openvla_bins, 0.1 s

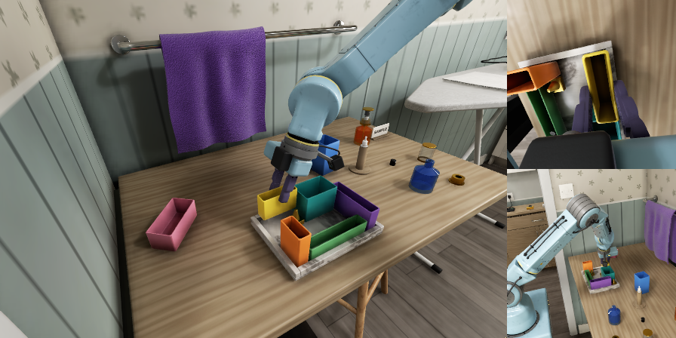R 58 51 497, -26 90 35, -47 -44 77, 25. Base. Camera 385, -4 -85 -52

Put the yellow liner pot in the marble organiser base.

128 130 129 128 128 128 55 128 128 128
